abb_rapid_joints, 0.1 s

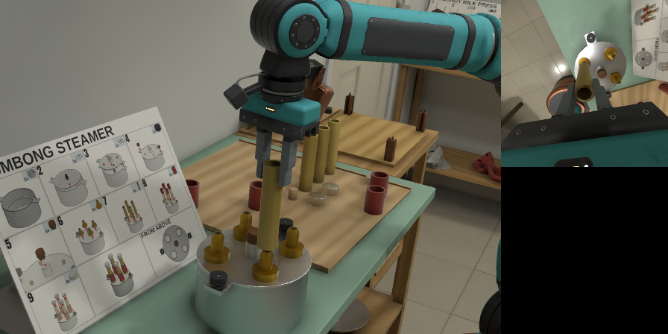R joints -59 9 74 0 97 156, 410 586 1103, 0 0 -100, 99 -12 0, 31. Camera -23 1442 1514, 45 -81 -39, -86 -51 7
MoveAbsJ [-59.2,9.1,74.1,0.0,96.6,156.0], vmax, fine, tool0;
g_MoveTo 30.7;

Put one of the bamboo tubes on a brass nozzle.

MoveAbsJ [-59.2,9.0,74.5,0.0,96.2,156.0], vmax, fine, tool0;
g_MoveTo 21.0;
